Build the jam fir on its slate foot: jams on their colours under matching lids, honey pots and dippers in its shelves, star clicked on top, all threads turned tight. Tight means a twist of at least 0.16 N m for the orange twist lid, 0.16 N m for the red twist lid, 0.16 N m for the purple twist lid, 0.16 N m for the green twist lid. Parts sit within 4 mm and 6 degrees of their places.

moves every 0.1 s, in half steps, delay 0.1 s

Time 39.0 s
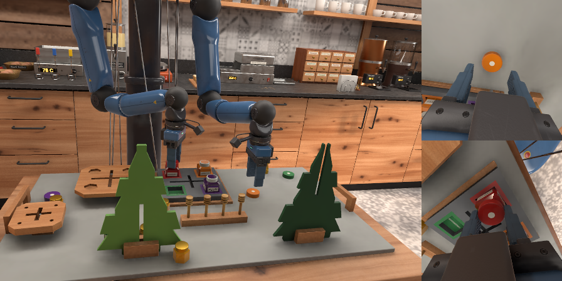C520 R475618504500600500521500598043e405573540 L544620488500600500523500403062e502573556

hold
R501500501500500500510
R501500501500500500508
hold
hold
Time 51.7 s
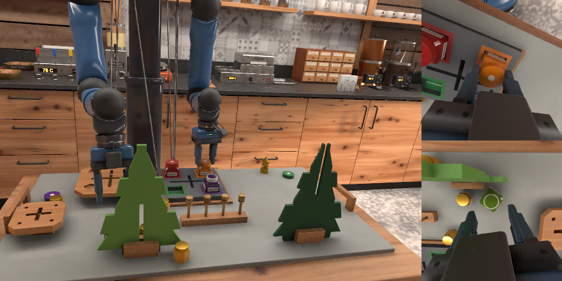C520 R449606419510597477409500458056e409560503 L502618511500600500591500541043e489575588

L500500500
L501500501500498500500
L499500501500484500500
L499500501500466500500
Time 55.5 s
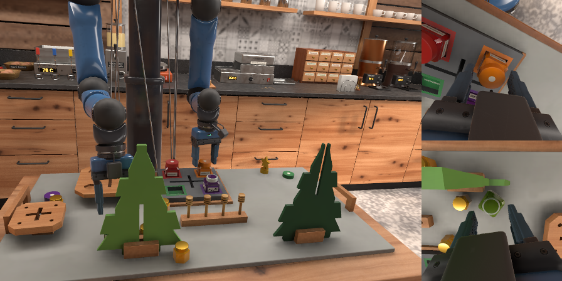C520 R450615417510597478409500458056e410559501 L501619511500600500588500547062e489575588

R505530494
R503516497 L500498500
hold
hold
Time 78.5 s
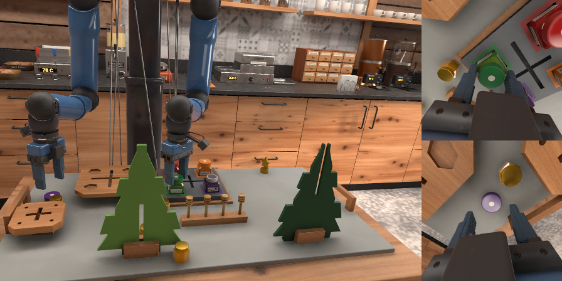C520 R389620460500600500471500404062e387575539 L480619476500600500553500585051e489573554

hold
hold
hold
L500498500500500500460
L500498500500500500460
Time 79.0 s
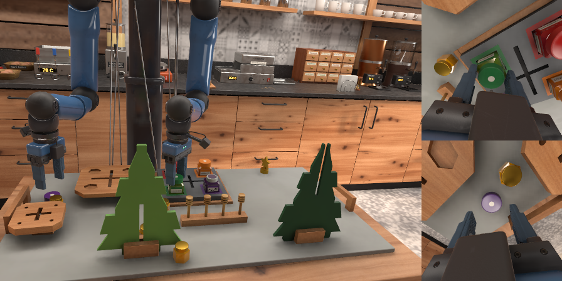C520 R389620460500600500471500404062e387575539 L480619476500600500544500590051e489573554

L500500500500500500460
L500500500500500500460
L500500500500500500490
L500500500500500500490
L500500500500510500490
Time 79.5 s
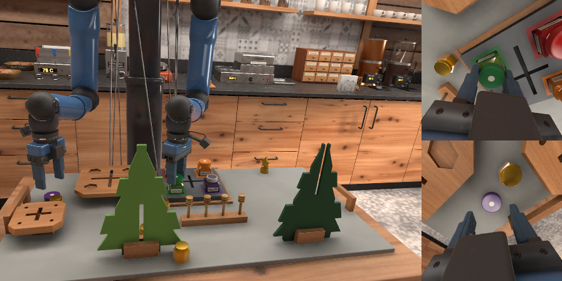C520 R389620460500600500471500404062e387575539 L480619476500600500544500590043e489573554

L500500500500524500500
L500500500500542500500
L500500500500560500500
L500500500500568500500
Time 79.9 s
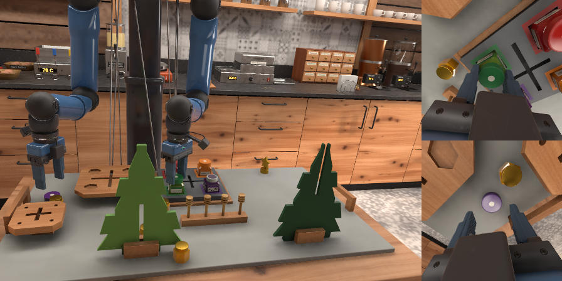C520 R389620460500600500471500404062e387575539 L480619476500600500563500578044e489573554

L500500500500570500500
L500500500500564500500
L500500500500554500500
L500500500500534500500
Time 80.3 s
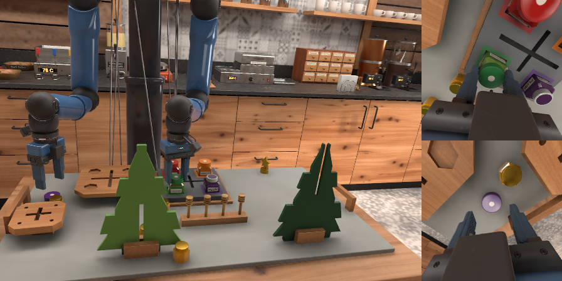C520 R389620460500600500471500404062e387575539 L480619476500600500591500541044e489573554

L500500500500516500500
hold
hold
R500520500 L500500500500502500513
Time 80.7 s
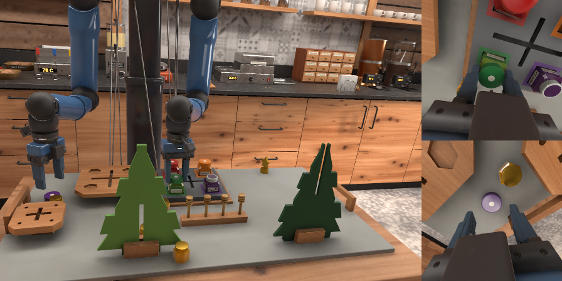C520 R389620460500600500471500404062e387575539 L480619476500600500595500531043e489573554

R500538500
R500546500
R501542499
R501534501
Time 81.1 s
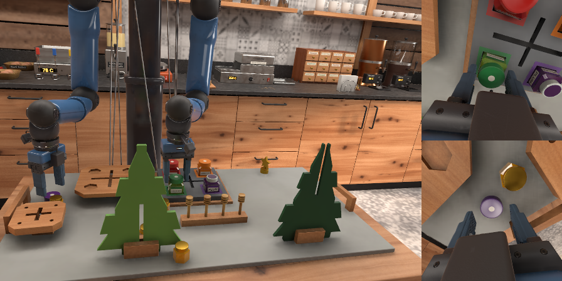C520 R389628460500600500471500404062e387575539 L480619476500600500595500531056e489573554

R501524501
R500514500
hold
hold
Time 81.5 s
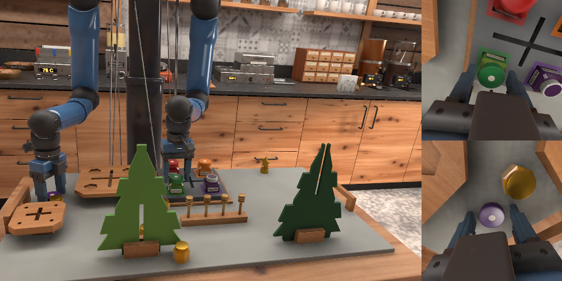C520 R390633460500600500471500404062e387575539 L480619476500600500595500530056e489573554

hold
R500498500500500500460
R501498501500500500460
R500500500500500500460
hold
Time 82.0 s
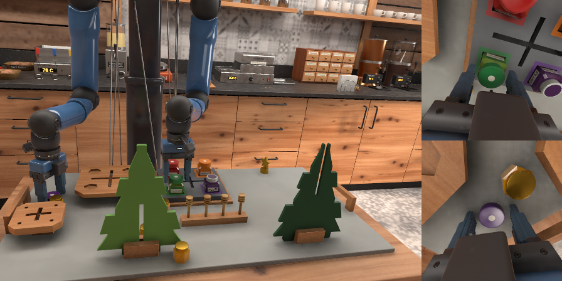C520 R390633460500600500471500404047e387575539 L480619476500600500595500530056e489573554

R500500500500500500460
R500498500500500500490
R500488500500500500490 L500488500
R500468500500500500490 L500464500
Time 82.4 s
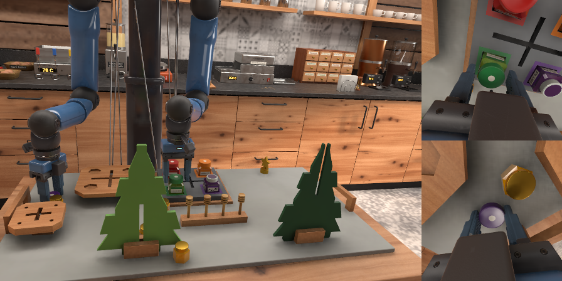C520 R390632459500600500471500404043e387575539 L480618476500600500595500530056e489573554

R499448501 L511446500496488499500
R500436503 L532442498491464497500
R501438501 L556442496487440496500
R501450499 L579440492481418496500
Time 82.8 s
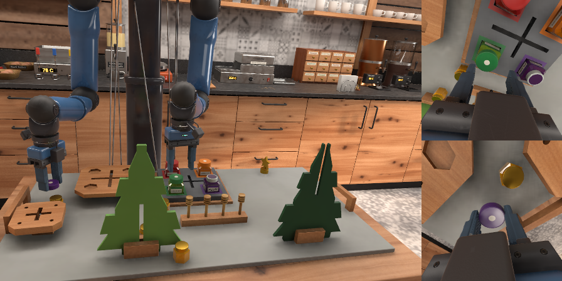C520 R390619460500600500471500404043e387575538 L487605475503600494585501553056e490573554

R501468499 L590438492477406501500
R500486500 L593436492473402502500
L592436493470404505500
L593434494469404507500
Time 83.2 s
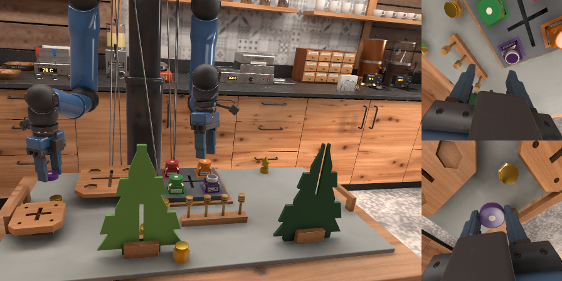C520 R390615460500600500471500404043e387575537 L507591473510597479528518594056e494574555

L595432496466406509500
L596432494464408512500
L597432496461408515500
L596430497458410518500
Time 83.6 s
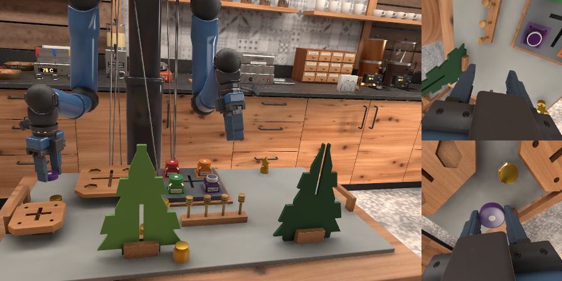C520 R390615460500600500471500404043e387575537 L528576472521591464459542581056e498573553

L598428499455414521500
L598426499451416523500
L598426501447416524500
L599424503444420527500
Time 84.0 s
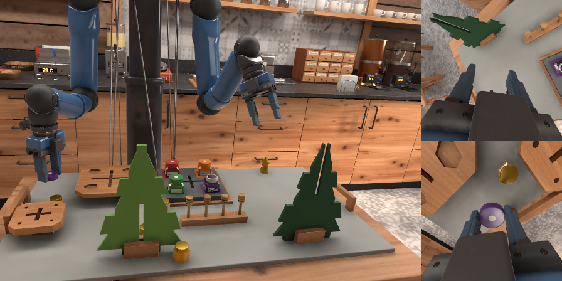C520 R390615460500600500471500404043e387575537 L550560472534579450415549520056e504572550

L596424503443426529500
L591428503446434528500
L577440503453446524500
L552456503465464517500
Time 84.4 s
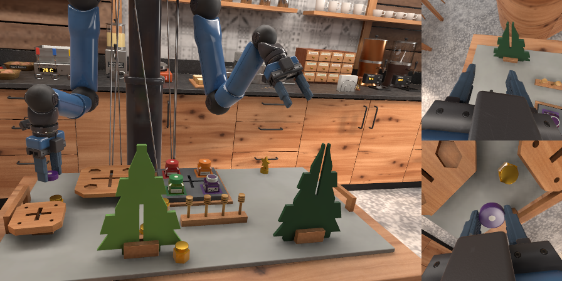C520 R390615460500600500471500404043e387575537 L568546473545567442411529464056e510570548

L530474503479480511500
L511490502490492505500
L501498499497498500500
hold
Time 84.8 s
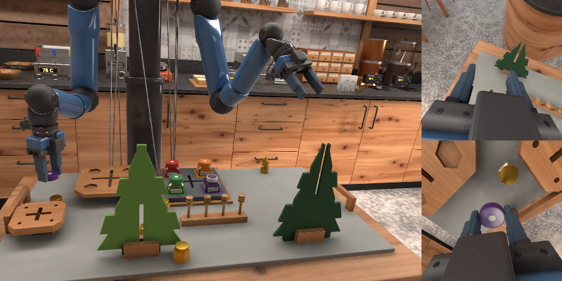C520 R390615460500600500471500404043e387575537 L574542473549562439415517449056e514569547

hold
R500504500 L500504500
R500516500e500518500 L499516501e500518500
R500534500e500536500 L499534501e501536499
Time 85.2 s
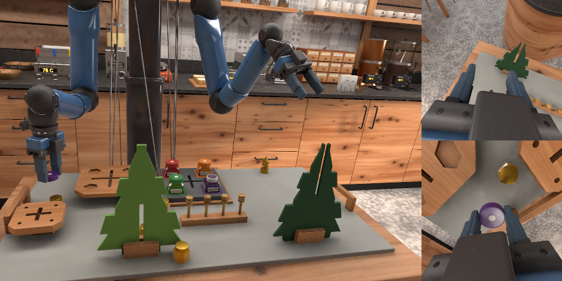C520 R390617460500600500471500404043e387576537 L574543473549562439416517449056e514570547

R500546500e500544500 L500546500e500544500
R500548500e500542503 L501548499e497544503
R500546500e500542503 L500548500e497544503
R500536500e500542500 L499538501e503540497
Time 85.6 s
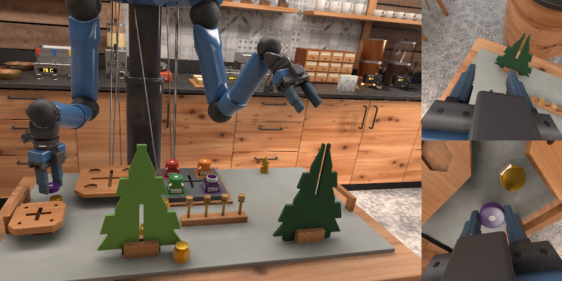C520 R390628459500600500471500404043e387586538 L574554473549562439416517449056e513580548

R500520500e500532497 L499520501e505528491
hold
R500500500
hold
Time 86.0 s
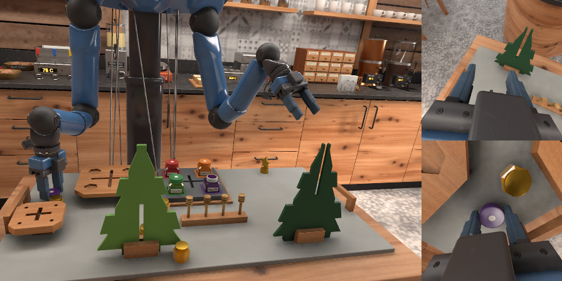C520 R390630459500600500471500404043e387590537 L574557473549562439416517449056e514584547

hold
hold
R506476505494482497500
R514450508490458493500
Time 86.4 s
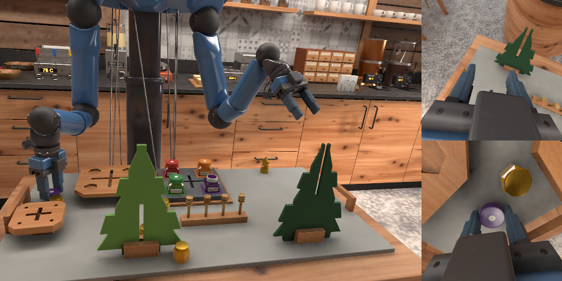C520 R390628460501600498477499403043e387590538 L574557473549562439416517449056e514584547

R538438503486434489500
R565438492481416485500
R592452485483408484500
R610472480488406483500
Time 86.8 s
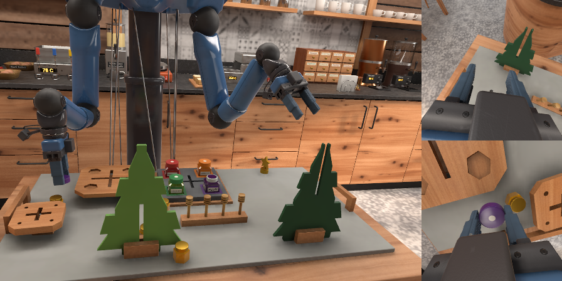C520 R404616459515598490534486407043e388590537 L574557473549562439416517449056e514584547

R620488481494410483500
R624494482497416483500
R624494485498422482500
R623492489501424479500
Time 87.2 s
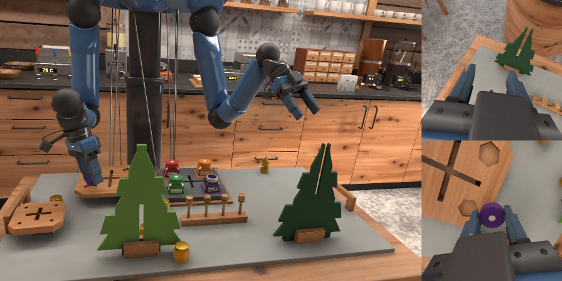C520 R430614455530596502581476447043e393587525 L574557473549562439416517449056e514584547

R621490491502428480500
R620486492504432481500
R620484498505436483500
R618482506505440483500
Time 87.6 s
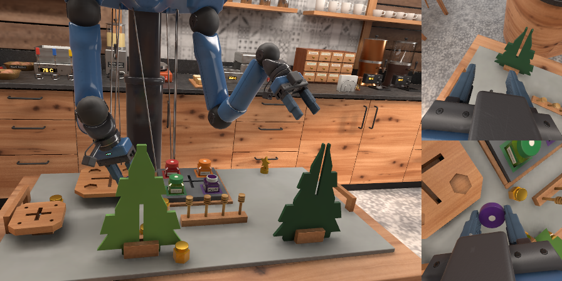C520 R457611454536590523593465493043e404580510 L574557473549562439416517449056e514584547

R608480517502446486500
R596480527498452490500
R589484537491456497500
R583490543486460503500
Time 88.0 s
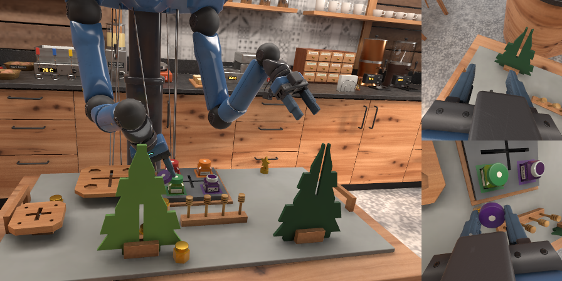C520 R476607458532588535587458525043e414574504 L574557473549562439416517449056e514584547

R573498545483466506500
R564502543480470509500
R558502544476474513500
R557500545474476514500
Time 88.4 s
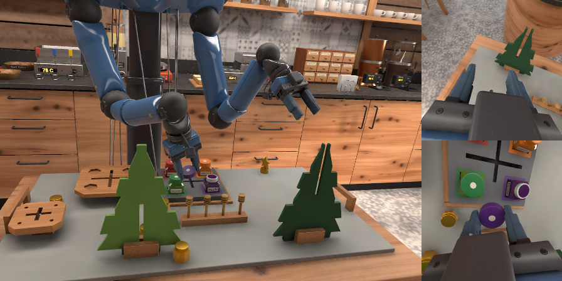C520 R492607468518594529579469552043e426570506 L574557473549562439416517449056e514584547

R555502546472476515500
R552504547471476514500
R548510545471478511500
R539518540475482509500
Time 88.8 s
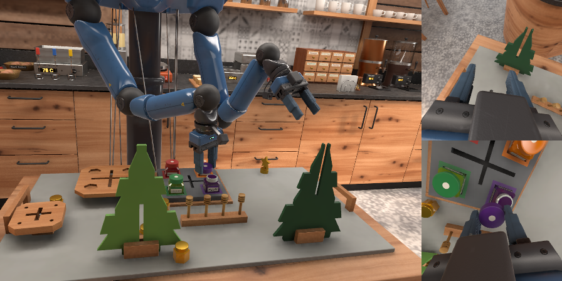C520 R504608478504599509570490571043e436568514 L574557473549562439416517449056e514584547

R523526525485490505500
R507530507
R500522500500500500500
hold
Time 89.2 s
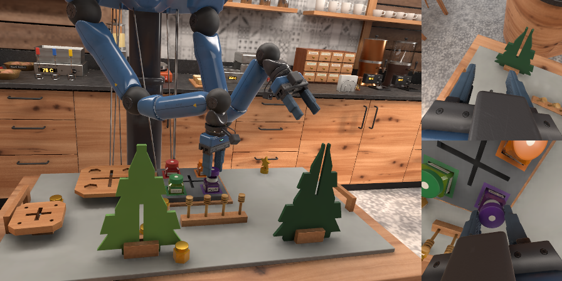C520 R508614482500600500566500575043e439568520 L574557473549562439416517449056e514584547

hold
hold
hold
hold
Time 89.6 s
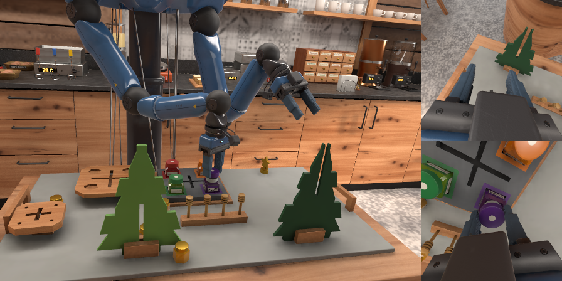C520 R508614482500600500566500575043e439568520 L574557473549562439416517449056e514584547

R500508500
R500516500
R500516500
R500512500500504500500
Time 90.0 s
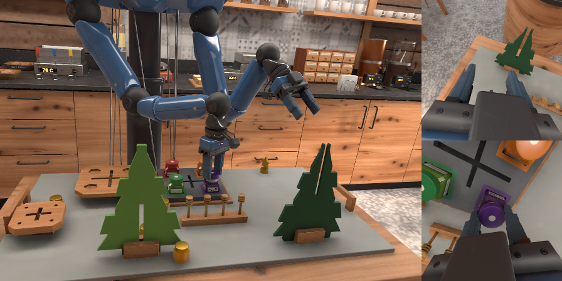C520 R508617482500600500566500575043e439568521 L574557473549562439416517449056e514584547

R500508500500524500500
R500502500500550500500
R500502500500578500500
R500502500500598500500
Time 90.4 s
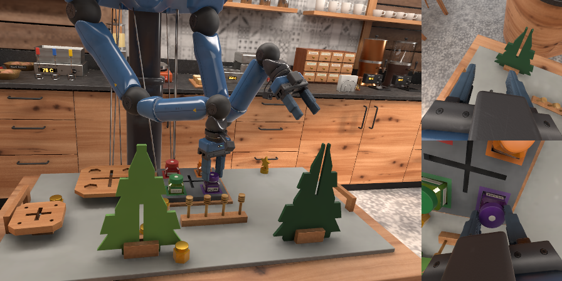C520 R509617482500600500588500547043e439568520 L574557473549562439416517449056e514584547

R500502500500606500500
R500502500500608500500
R500502500500610500500
R500502500500608500500
